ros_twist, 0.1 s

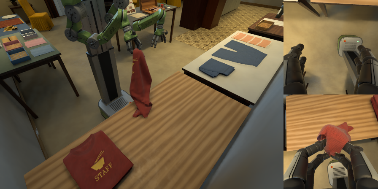R 480 -7 1201, 53 0 -85, -14 -99 -9, 4, tips 20 -11 145, 18 8 143, -18 7 143, -18 -8 143. L 346 402 1087, 0 0 -100, 0 -100 0, 126, tips 18 74 147, 18 -74 147, -18 -74 147, -18 74 147. Base. Camera 1175 -607 1694, -52 48 -71, 69 72 -2

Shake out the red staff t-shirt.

right_twist: {linear: {x: -0.011, y: -0.001, z: 0.004}, angular: {x: 0.00, y: 0.00, z: 0.00}}
right_gripper: {position: 0.000}
right_thumb: {thumb_x: 0.000, thumb_y: 0.000, thumb_z: 0.000}
right_index: {index_x: 0.000, index_y: 0.000, index_z: 0.000}
right_middle: {middle_x: 0.000, middle_y: 0.000, middle_z: 0.000}
right_ring: {ring_x: 0.000, ring_y: 0.000, ring_z: 0.000}
left_twist: {linear: {x: -0.010, y: -0.001, z: 0.003}, angular: {x: 0.00, y: 0.00, z: 0.00}}
left_gripper: {position: 0.126}
left_thumb: {thumb_x: 0.000, thumb_y: 0.000, thumb_z: 0.000}
left_index: {index_x: 0.000, index_y: 0.000, index_z: 0.000}
left_middle: {middle_x: 0.000, middle_y: 0.000, middle_z: 0.000}
left_ring: {ring_x: 0.000, ring_y: 0.000, ring_z: 0.000}
cmd_vel: {linear: {x: -0.240, y: 0.000}, angular: {z: 0.01}}
